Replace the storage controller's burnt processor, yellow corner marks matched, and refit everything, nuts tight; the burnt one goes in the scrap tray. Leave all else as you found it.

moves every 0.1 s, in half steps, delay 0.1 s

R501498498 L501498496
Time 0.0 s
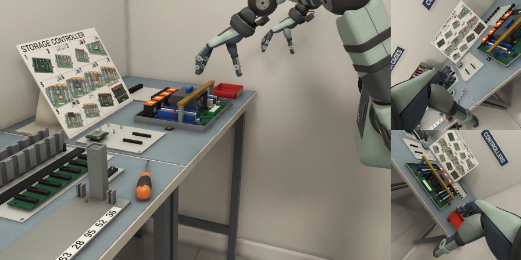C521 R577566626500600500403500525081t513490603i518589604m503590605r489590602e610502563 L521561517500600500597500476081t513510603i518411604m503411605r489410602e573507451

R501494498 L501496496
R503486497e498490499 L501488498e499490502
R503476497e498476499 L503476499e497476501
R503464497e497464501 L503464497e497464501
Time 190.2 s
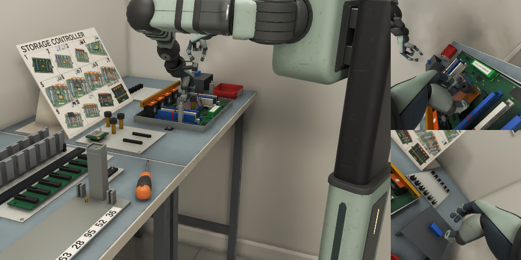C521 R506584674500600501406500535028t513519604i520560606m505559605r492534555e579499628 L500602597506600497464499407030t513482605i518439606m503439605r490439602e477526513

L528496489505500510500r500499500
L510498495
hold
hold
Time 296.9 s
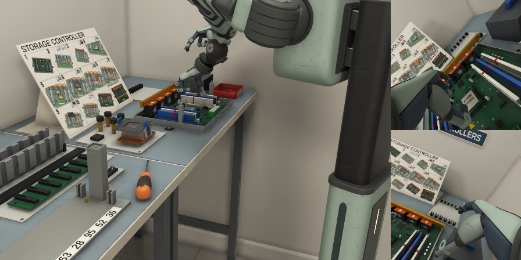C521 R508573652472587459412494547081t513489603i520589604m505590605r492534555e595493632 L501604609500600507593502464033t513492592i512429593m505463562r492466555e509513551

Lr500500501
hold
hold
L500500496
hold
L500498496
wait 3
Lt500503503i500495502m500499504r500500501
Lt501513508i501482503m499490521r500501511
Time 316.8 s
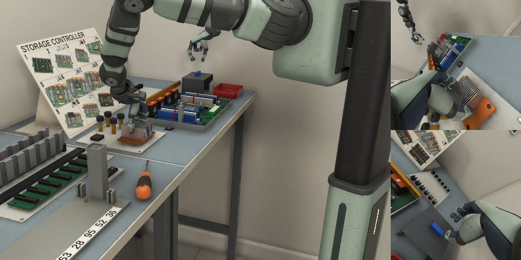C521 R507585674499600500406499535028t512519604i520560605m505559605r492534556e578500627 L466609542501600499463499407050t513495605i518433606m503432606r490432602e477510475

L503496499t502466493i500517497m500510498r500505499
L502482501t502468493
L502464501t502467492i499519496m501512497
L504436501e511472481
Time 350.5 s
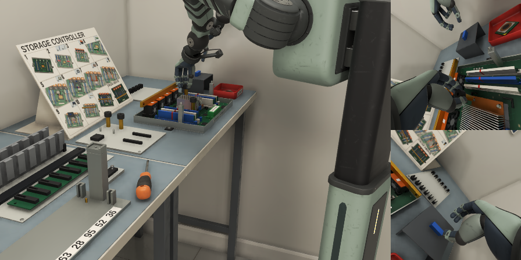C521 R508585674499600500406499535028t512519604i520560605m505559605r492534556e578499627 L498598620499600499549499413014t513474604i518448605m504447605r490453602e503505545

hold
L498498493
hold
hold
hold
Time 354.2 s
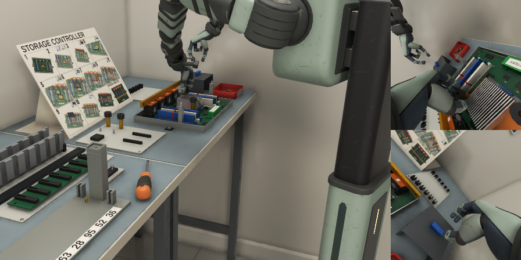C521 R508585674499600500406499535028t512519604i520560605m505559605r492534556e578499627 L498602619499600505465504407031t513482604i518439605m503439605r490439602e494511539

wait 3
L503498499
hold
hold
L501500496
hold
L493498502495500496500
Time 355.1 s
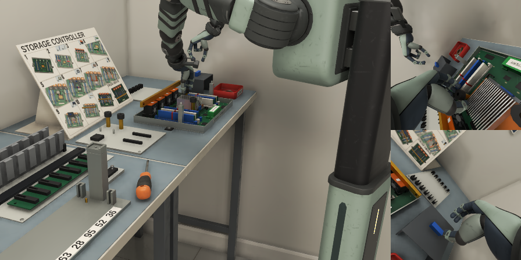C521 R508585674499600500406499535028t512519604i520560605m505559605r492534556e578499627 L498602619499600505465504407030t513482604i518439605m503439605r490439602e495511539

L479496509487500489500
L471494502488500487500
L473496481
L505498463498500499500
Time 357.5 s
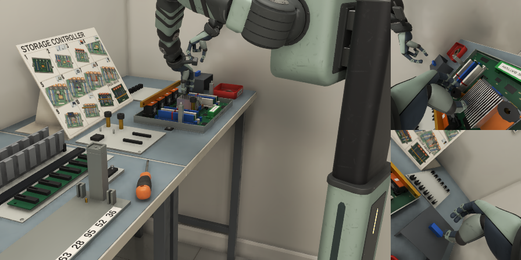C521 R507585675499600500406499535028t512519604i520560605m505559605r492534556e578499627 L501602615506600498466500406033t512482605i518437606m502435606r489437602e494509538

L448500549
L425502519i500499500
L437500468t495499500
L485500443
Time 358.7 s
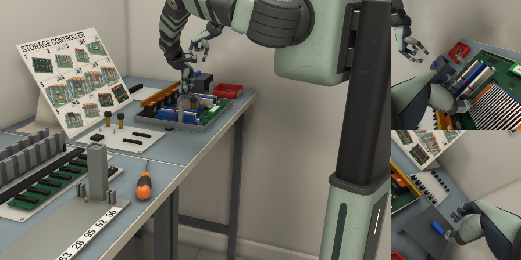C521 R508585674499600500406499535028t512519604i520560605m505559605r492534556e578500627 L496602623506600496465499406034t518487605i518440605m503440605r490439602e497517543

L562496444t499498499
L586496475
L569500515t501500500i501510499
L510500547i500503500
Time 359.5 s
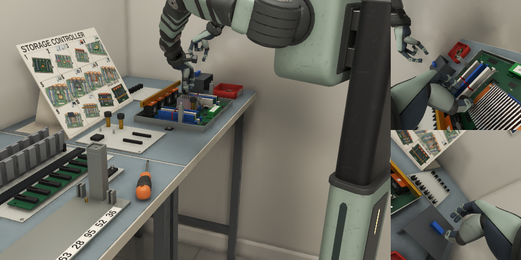C521 R508585674499600500406499535028t512519604i520560605m505559605r492534556e578500627 L497602623506600496465498406035t522488605i517440605m503440605r490439602e498517543

L522502476505500510500t497497500
L534498483504500512500t499499500
L521496489504500508500
hold
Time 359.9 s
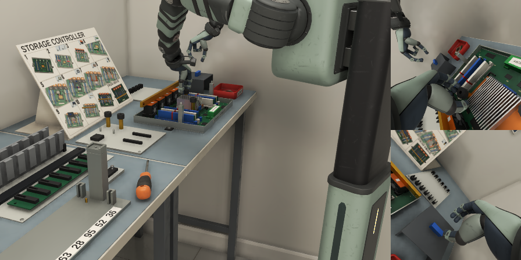C521 R507585674499600500406499535028t512519604i520560605m505559605r492534556e578499627 L497602620500600499465499406030t513482605i517439605m503440605r490439602e496512541

hold
hold
hold
L489496502496500492500
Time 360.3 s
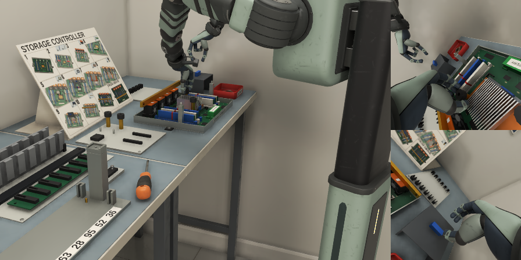C521 R507585674499600500406499535028t512519604i520560605m505559605r492534556e578500627 L498602620499600500465500406030t513482605i517439605m503440605r490439602e497511541

L475494504494500487500
L471496487497500490500
L482498468
L531498458e486478480
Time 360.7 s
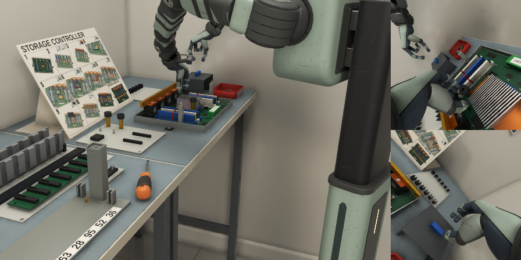C521 R508585674499600500406499535028t512519604i520560605m505559605r492534556e578499627 L494602620506600497465499406030t513482605i517439605m503440605r490439602e495515540

L578498463e499470491
L578500497i502509500
L541500534
L477498551i501502500
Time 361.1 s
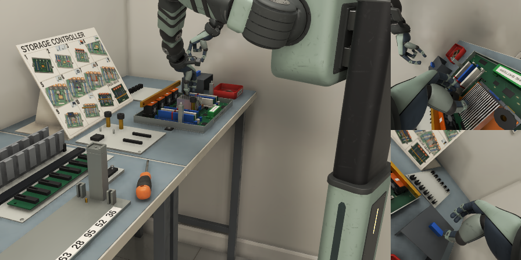C521 R507585674499600500406499535028t512519604i520560605m505559605r492534556e578499627 L503602616506600498465500406031t513482605i517438605m503438606r489437602e495509539

L431500541
L433502492i500499500
L456500452
L528500442
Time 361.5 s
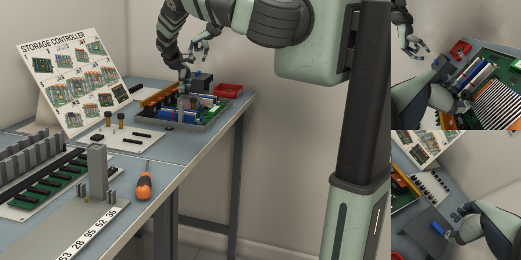C521 R508585674499600500406499535028t512519604i520560605m505559605r492534556e578500627 L494602622506600497465499406032t515485605i518440605m503440605r490439602e496517542

L578496457500500500500
L581498494i501507499
L544500531i501507499
L479498552i500502500
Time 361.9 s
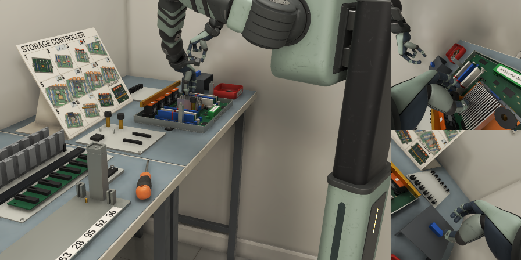C521 R507585674499600500406499535028t512519604i520560605m505559605r492534556e578499627 L503602616506600497466499406032t513482605i517438606m503437606r489437603e495509539

L431500541
L432502494i500499500
L455500453
L527500440e475464465
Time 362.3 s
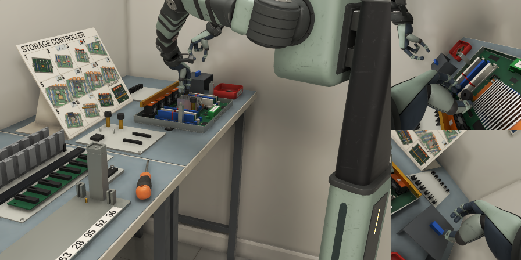C521 R508585674499600500406499535028t512519604i520560605m505559605r492534556e578500627 L494602622506600497465499406032t515485605i517440606m503440605r490439602e496517542

L579496455
L583498495
L543500533i501507500
L477498551i500502500
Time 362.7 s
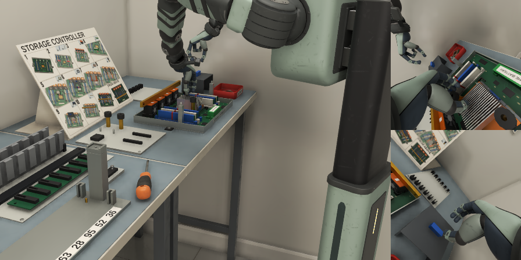C521 R507585674499600500406499535028t512519604i520560605m505559605r492534556e578499627 L503602616506600497466500406032t513482605i517438605m503437606r489437603e494510539

L432502539
L434502493i500499500
L455498453
L526500441t496497499
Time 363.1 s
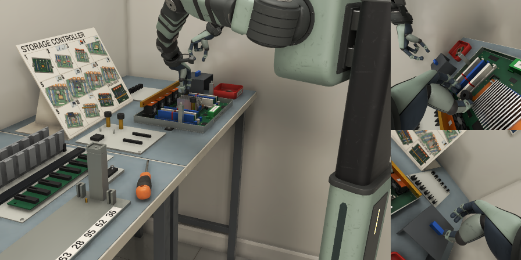C521 R508585674499600500406499535028t512519604i520560605m505559605r492534556e578500627 L494602622506600497465499406032t516485605i517440605m503440605r490439602e496517542

L578496457
L586498494i501506499
L563500530i502512499
L500500545
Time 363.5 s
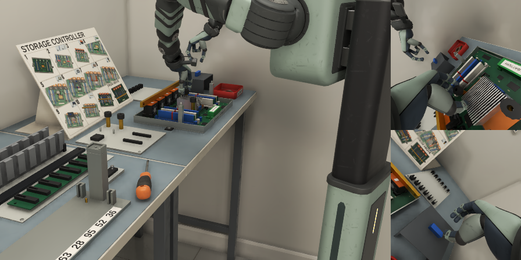C521 R506585675500600500406499535028t512519604i520560605m505559605r492534556e578499627 L500602616506600498467500406033t512482604i517436606m500436606r489439602e494509539

L436498540i501501500
L429502495i500499500
L447500453
L513500443t490498500
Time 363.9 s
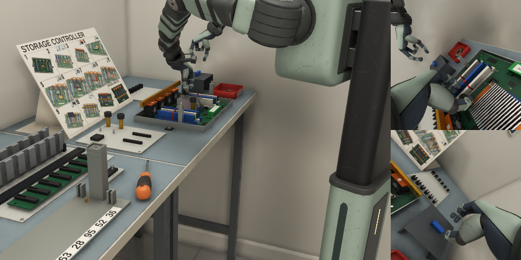C521 R509584674499600500406499535028t512519604i520560605m505559605r492534556e578500627 L496602622506600496465499406031t521483604i518441605m503440605r490439602e496517542

L577500454t498500500e496460483
L585498483i501505500
L561500508i502512500m501501500
L518502520500506504500i501507499m503506499
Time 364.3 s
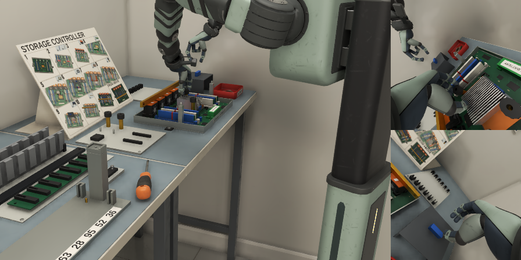C521 R506586675500600500406500535028t512519604i520560605m505559605r492534556e578499627 L499602616505600498468500405035t512482604i517435606m499434606r489439602e494509538

L464500521506502513500i501502500m501501500
L463506512503500510500i501499500m501500500
L482504504501500503500i500498500
hold
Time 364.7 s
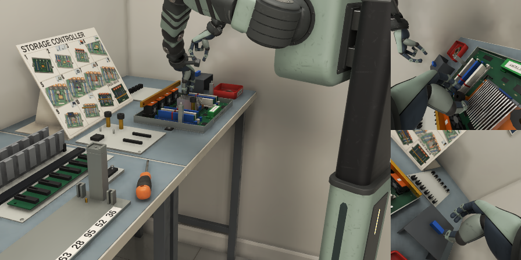C521 R508585674499600500406499535028t512519604i520560605m505559605r492534556e578499627 L498603620500600499465499406029t512482604i518441605m503440605r490439602e496512541

hold
hold
hold
hold
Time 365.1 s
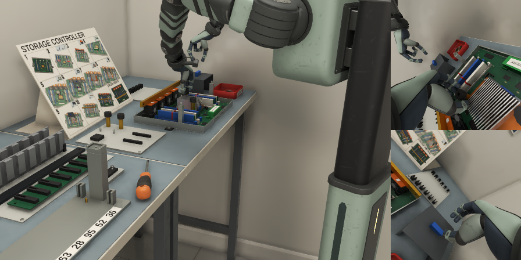C521 R508585674499600500406499535028t512519604i520560605m505559605r492534556e578499627 L498603620500600499465499406030t513482604i518440605m503439605r490439602e496512541

L501498498
hold
hold
hold
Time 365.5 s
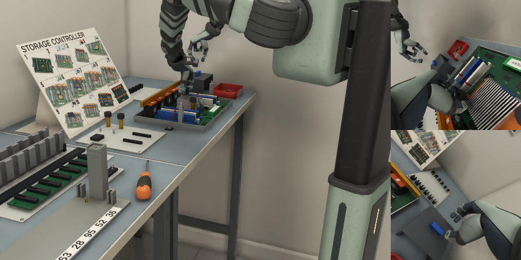C521 R507585674499600500406499535028t512519604i520560605m505559605r492534556e578499627 L498603620500600499465499406030t513482604i518439605m503439605r490439602e496512541

L501482496
L498464493
L484444481500494500500
L465434468500484500500
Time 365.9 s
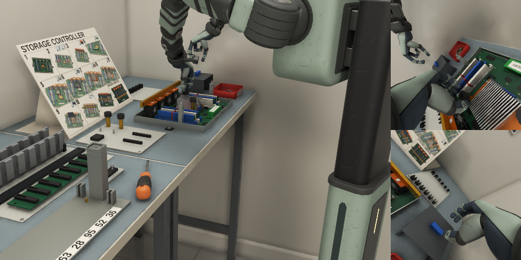C521 R508585674499600500406499535028t512519604i520560605m505559605r492534556e578499627 L498599620500600500465500406030t513482604i518439605m503439605r490439602e496509540

L445454447500476500500
L428480430500470500500
L419496425500466500500
L417500424500464500500e465494440
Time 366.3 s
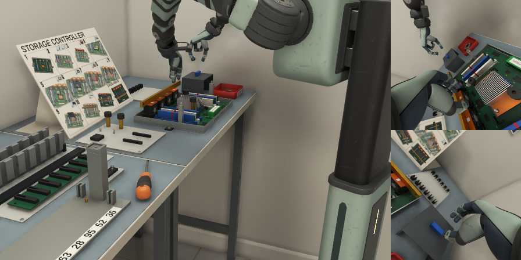C521 R508585674499600500406499535028t512519604i520560605m505559605r492534556e578499627 L487590609500600500481500402030t513482604i518439605m503439605r490439602e491499530

L419502425500466500500
L419500425500466500500
L420498428498466499500
L419500425498466499500
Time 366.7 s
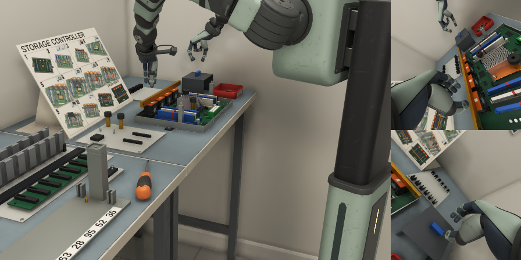C521 R507585674499600500406499535028t512519604i520560605m505559605r492534556e578499627 L468590593500600500508500400030t513482604i518439605m503439605r490439602e485497516

L418500427499466502500
L418502427499466502500
L422510428500466500500
L429524433500468500500e482528468
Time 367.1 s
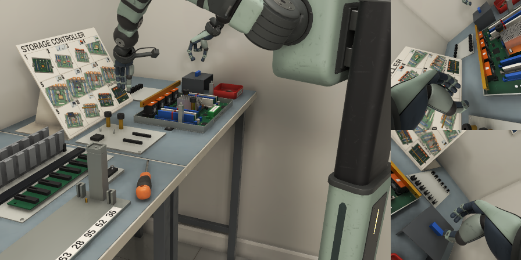C521 R507585674499600500406499535028t512519604i520560605m505559605r492534556e578499627 L450590577500600499533499406030t513482604i518439605m503439605r490439602e481496505

L451554454500478500500e481546489
L477574476500490500500e481558510
L493568491499496502500e487550517
L501544498e493536514
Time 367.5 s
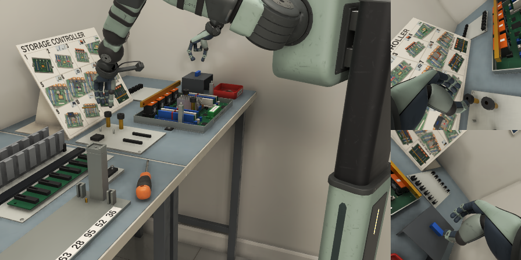C521 R507585674499600500406499535028t512519604i520560605m505559605r492534556e578499627 L439601567501600499549499413030t513482604i518439605m503439605r490439602e478504501

L504520501
hold
hold
hold
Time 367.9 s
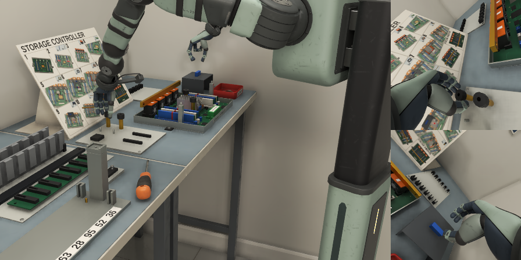C521 R507585674499600500406499535028t512519604i520560605m505559605r492534556e578499627 L439608567500600499549499413030t513482604i518439605m503439605r490439602e477509502

hold
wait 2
L502498501
hold
hold
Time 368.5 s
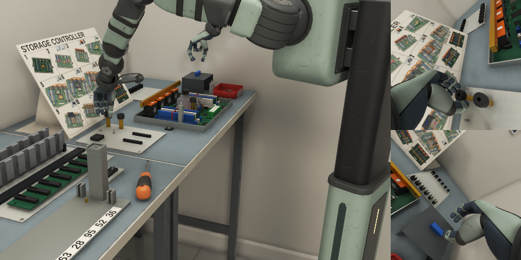C521 R507585674499600500406499535028t512519604i520560605m505559605r492534556e578499627 L439608567500600499549499413030t513482604i518439605m503439605r490439602e477509503

hold
Lt500497500i500503500m500504500r500504500
Lt500496500i500504500m500505500r500505500
L501498496m500505500r500505500
Lt500496500i500504500m500506499r500505500
L503498499t500497500i500504500m500506500r500505500
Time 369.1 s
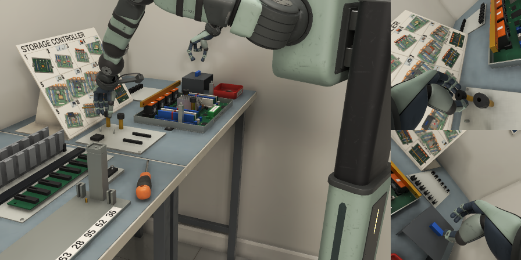C521 R507585674499600500406499535028t512519604i520560605m505559605r492534556e578499627 L439608567500600499549499413023t513479604i518443605m503444605r490443602e477509503

Lt500497500i500504500m500505500r500505500
Lt500497500i500504500m500505500r500505500
Lt500501500i500504500m500500499r500505500
Lt500496499i500501499m500501499r500504500
